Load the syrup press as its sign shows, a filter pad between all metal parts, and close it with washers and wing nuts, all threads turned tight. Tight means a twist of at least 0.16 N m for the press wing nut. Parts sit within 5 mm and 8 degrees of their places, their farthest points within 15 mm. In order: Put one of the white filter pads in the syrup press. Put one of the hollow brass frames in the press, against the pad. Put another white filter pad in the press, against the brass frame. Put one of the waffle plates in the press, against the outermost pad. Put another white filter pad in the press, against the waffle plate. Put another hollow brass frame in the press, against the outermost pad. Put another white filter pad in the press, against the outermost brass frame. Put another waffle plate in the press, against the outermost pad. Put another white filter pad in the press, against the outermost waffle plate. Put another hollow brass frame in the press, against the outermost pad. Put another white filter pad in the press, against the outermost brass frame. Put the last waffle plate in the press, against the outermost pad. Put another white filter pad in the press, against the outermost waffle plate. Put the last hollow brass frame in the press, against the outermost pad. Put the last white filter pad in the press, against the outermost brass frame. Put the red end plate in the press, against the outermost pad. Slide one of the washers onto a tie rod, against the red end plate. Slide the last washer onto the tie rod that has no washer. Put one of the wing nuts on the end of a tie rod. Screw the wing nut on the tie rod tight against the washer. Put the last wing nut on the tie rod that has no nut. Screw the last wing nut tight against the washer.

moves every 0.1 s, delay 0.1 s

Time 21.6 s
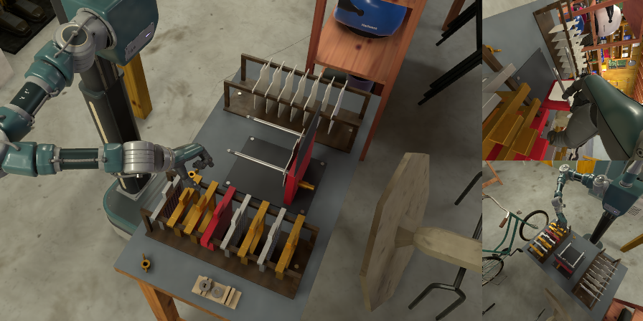C555 R472756416554581478541498591042t515507624i515586625m506543574r490541566l479539559e358702401

R475521486
R487525494
R495520498
R499513501
R500505502
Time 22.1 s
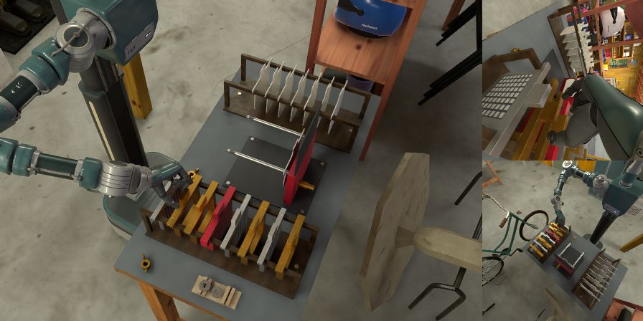C555 R460766409553582478540498591042t515507624i515586625m506543574r490541566l479539559e350699405

hold
hold
R499503502t500506500i500494500
R499507503500499500500t500512500i500489500
Rt501512500i500488500
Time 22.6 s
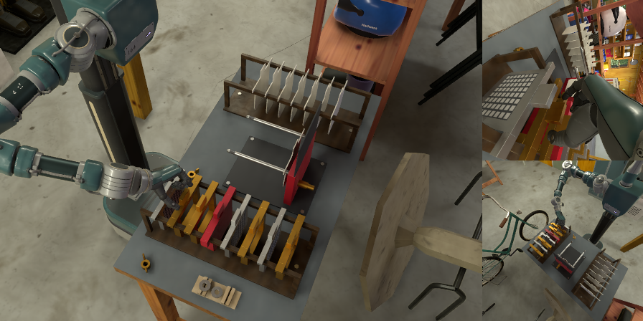C555 R459768409553582478540498592038t515510624i515583625m506543574r490541566l479539559e351699405

Rt501510500i500488500
Rt500509500i500495500
Rt500501500i500499500
Rt500505499i501491498m500500499r500500499l500500499
Rt501513497i502482496m500500497r500500497l500500497
Rt502519495i503477493
Rm500500497r500500497l501501497
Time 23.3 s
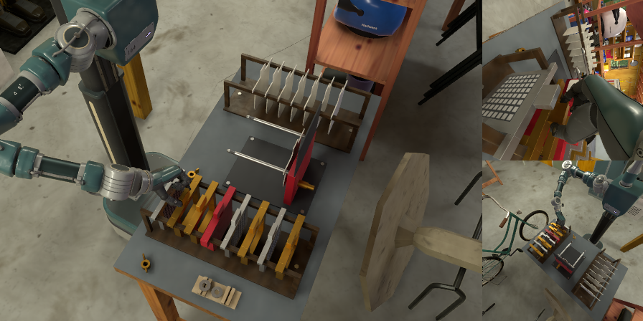C555 R460769410554582479539498592021t515521624i515571625m506544572r490541564l479539557e351700405

R499500501t502522494i503476493m500500497r500500497l501501498
Rm500500497l501501498
Rm500500497r500500497l500500498
R500498502m500500497l500500498
R500493502m500500497r500501497l500500498
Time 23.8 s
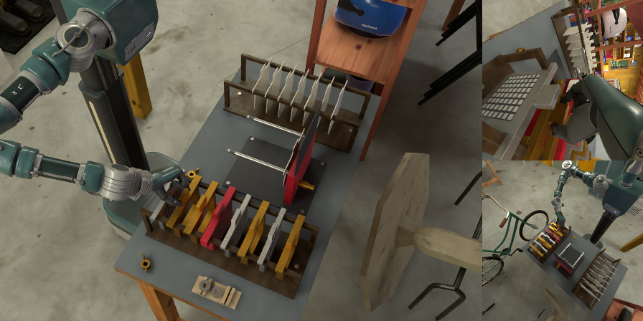C555 R459770409554582479539498592020t515521624i515570625m506544567r490541560l479540554e351700405

R500486502
R501471502m500501498r500501498l500501498
R500459502
R500448502t499523494i503478493m500501498r499501498
R500444502
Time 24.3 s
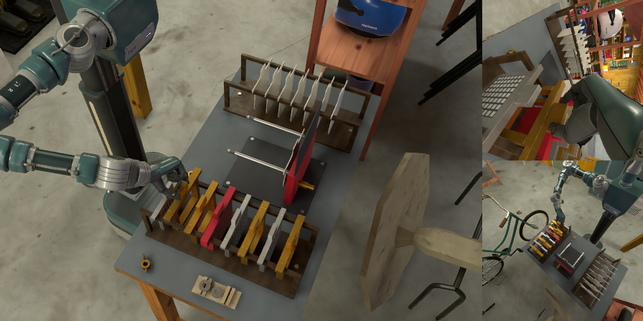C555 R459757409553582479540498592021t517521624i515570625m506545564r490542557l478541551e349698406

R500443502
R502446503
R510451508
R521459514
R534474521
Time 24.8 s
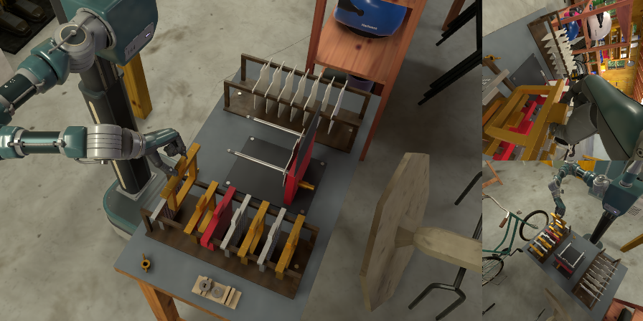C555 R462730411553582478540498592021t517521624i516570625m506545563r490542556l478541551e348696407

R542489526e543511479
R545497529e548508481
R545498530e548506484
R544498530e551506488
R544498529e552505491
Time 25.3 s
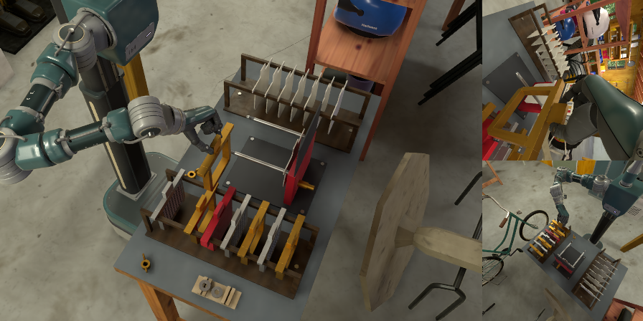C555 R485726424553582478540498592021t516521624i516570625m506545563r490542556l478541551e371701397

R544498529e553503495
R544498529e554502499
R545498529e553501502
R545499529e553501506
R544498529e551499509
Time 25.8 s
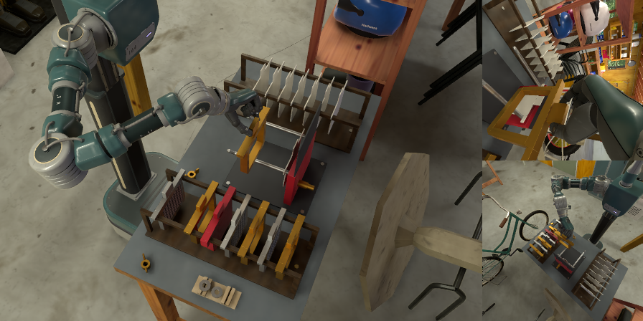C555 R509726438553582478541498591021t516521624i516570625m506545563r490542556l478541551e400703394

R543498528e549498512
R540502526
R534506522
R520510515
R508511507
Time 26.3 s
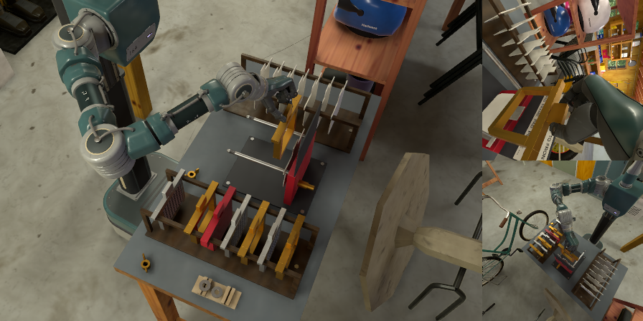C555 R531729450553582478541498591021t516521624i516570625m506545563r490542556l478541551e425703400

R500505502
hold
hold
hold
hold
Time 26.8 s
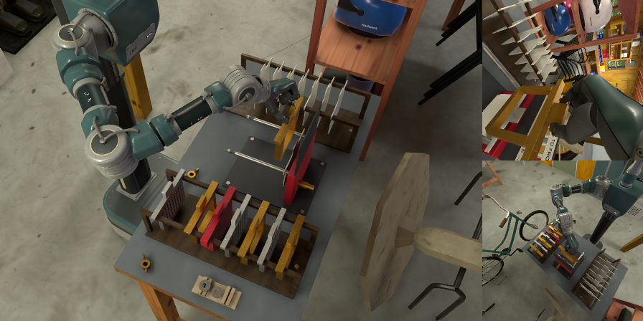C555 R532731451553582478541498591021t516521624i516570625m506545563r490542556l478541551e427705401

hold
R499503502
R499509502499500500500
R500517502
R501523501
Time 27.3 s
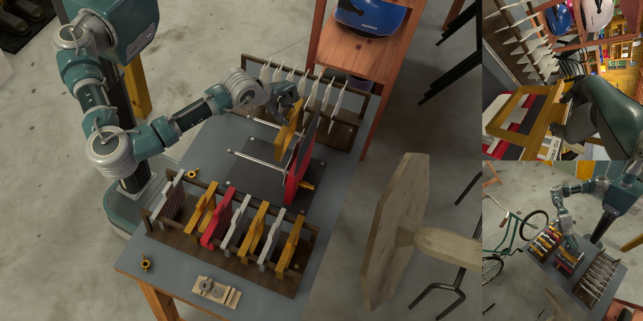C555 R532734451553582478541498591021t516521624i516570625m506545563r490542556l478541551e427706401

R502532500
R502538500e499516502
R502541500t499523494r500501500e500516503
R503540500
R506532498
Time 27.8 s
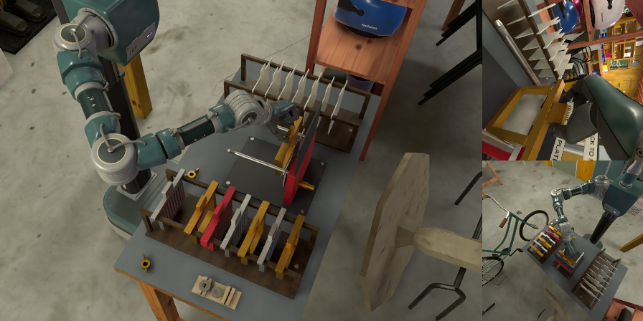C555 R534754450553582478541499591021t516521624i516570625m506545563r490543556l478541551e427713402

R508521498
R509508498
R507502498
R504500499
R500503501
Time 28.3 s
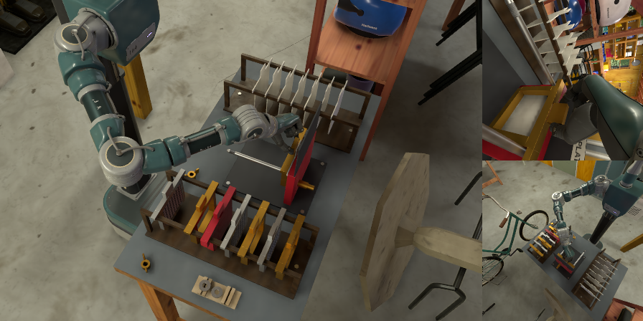C555 R538763447553582478541499591021t516521624i516570625m506545563r490543556l478541551e429719404

R499502502
hold
hold
hold
R500500501t500512498i501488498
Rt500499500i500499500
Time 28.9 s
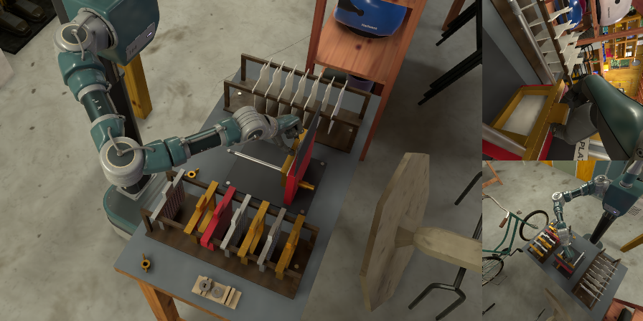C555 R538764448553582478541499591021t516521624i516570625m506545563r490543556l478541551e429720404

Ri500501500
Rt500499500i500501500
Rt499499500i500502500
Rt500498500i500502500
Rt500492500i500508500m500499504r500498503l500500502
Rt500494500m500499506r500497504l500499503
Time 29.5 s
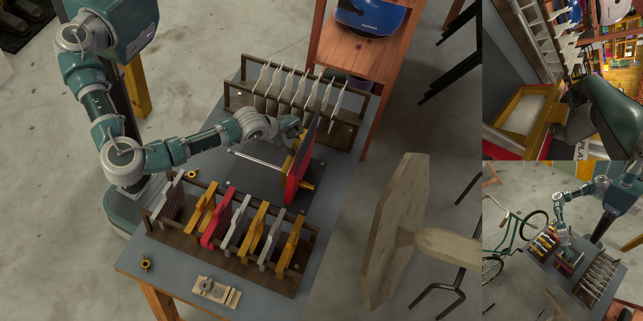C555 R538764447553582478541499591026t516518624i516573626m506545563r490543556l478541551e429720404

Rt499496500m500500507r500498506l501498506
Rm500500506
R498497503i499501500m500500505l500500503
R495491504r500500502l500500502
R491481507t500501500m500500502r500500502l500500502
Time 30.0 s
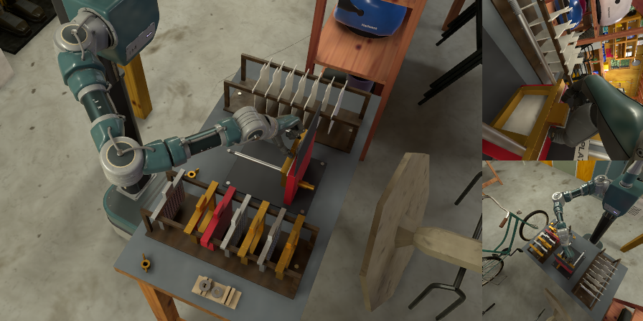C555 R538764448553582478541499591035t515512624i515581626m506544572r490540563l479539557e429720404

R486471513r500500502
R484473525r500500502
R485485541500499501500e508492502
R488497553
R489502556
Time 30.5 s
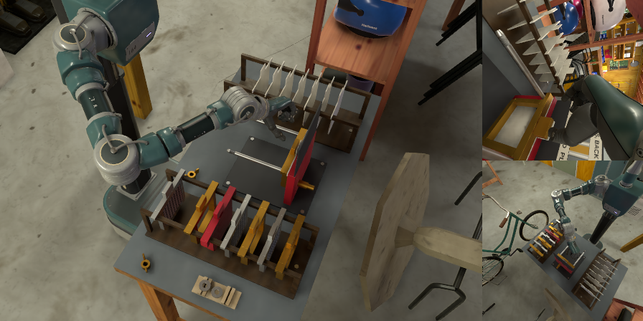C555 R532753458553582478541499591034t515513624i515581626m506544574r490540566l478539559e429715403

R489503556
R488503556
R488504556
R489504556
R489503555
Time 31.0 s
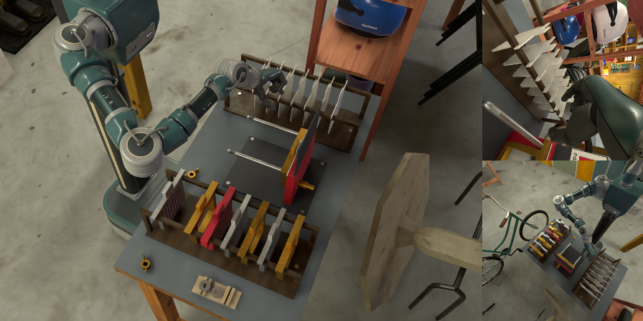C555 R527754486553582478541499591034t515513624i515581626m506544574r490540566l478539559e441720411

R489503555
R489503555e527509531
R489504555
R490505553
R490509550500499500500
